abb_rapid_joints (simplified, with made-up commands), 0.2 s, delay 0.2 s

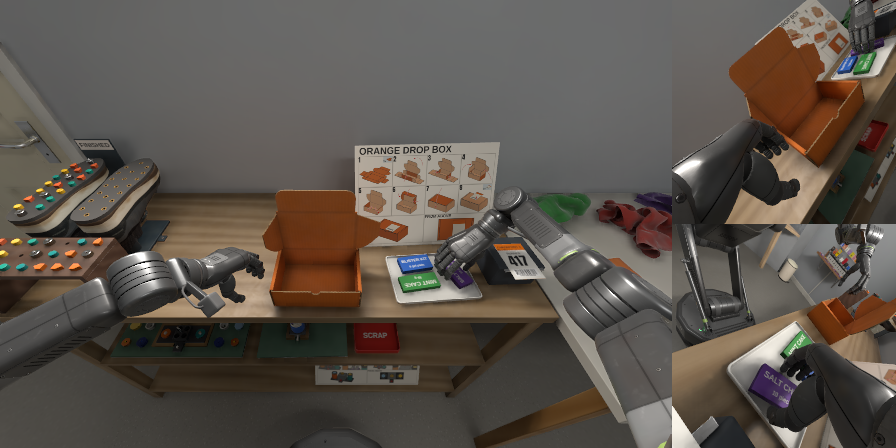R joints 63 35 -57 39 99 -96 -116, 517 -331 823, 3 2 -100, -39 92 1, 53, tips 15 12 124, 21 81 125, 4 81 125, -13 82 121, -27 84 109. L joints 32 64 -44 130 45 -55 36, 408 191 919, 12 -14 -98, -89 43 -17, 45, tips 15 -17 124, 21 -77 126, 4 -77 126, -12 -78 122, -28 -80 109. Torso joints 312. Base. Head 0 42. Camera 89 0 1408, 72 0 -69, 0 -100 0
T_ROB_R: MoveAbsJ [63.5,35.5,-57.2,38.7,98.5,-96.1,-115.6], v10, fine, tool0;
T_ROB_R: g_MoveTo 53.4;
T_ROB_R: Set_thumb [15.1,12.4,124.0];
T_ROB_R: Set_index [20.8,80.7,125.0];
T_ROB_R: Set_middle [4.4,81.1,124.8];
T_ROB_R: Set_ring [-12.7,82.2,121.3];
T_ROB_R: Set_little [-27.4,83.9,108.8];
T_ROB_L: MoveAbsJ [32.1,64.1,-43.7,130.5,44.5,-54.6,36.2], v10, fine, tool0;
T_ROB_L: g_MoveTo 45.2;
T_ROB_L: Set_thumb [14.7,-16.7,124.4];
T_ROB_L: Set_index [20.8,-76.8,125.8];
T_ROB_L: Set_middle [3.6,-76.9,125.9];
T_ROB_L: Set_ring [-12.2,-77.6,121.6];
T_ROB_L: Set_little [-27.7,-79.8,109.3];
Set_torso [311.6];
Set_base [0.0,0.0,0.0];
Set_head [0.1,41.9];

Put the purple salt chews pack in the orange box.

T_ROB_R: MoveAbsJ [63.4,35.1,-57.2,37.9,98.3,-95.9,-116.2], v20, fine, tool0;
T_ROB_R: g_MoveTo 54.2;
T_ROB_R: Set_thumb [15.1,11.6,125.0];
T_ROB_R: Set_index [20.8,80.9,125.0];
T_ROB_R: Set_middle [4.4,80.9,124.8];
T_ROB_R: Set_ring [-12.7,82.5,121.3];
T_ROB_R: Set_little [-27.4,84.0,108.8];
T_ROB_L: g_MoveTo 45.0;
T_ROB_L: Set_thumb [14.8,-16.4,124.4];
T_ROB_L: Set_ring [-12.1,-77.8,121.6];
T_ROB_L: Set_little [-27.7,-80.0,109.3];
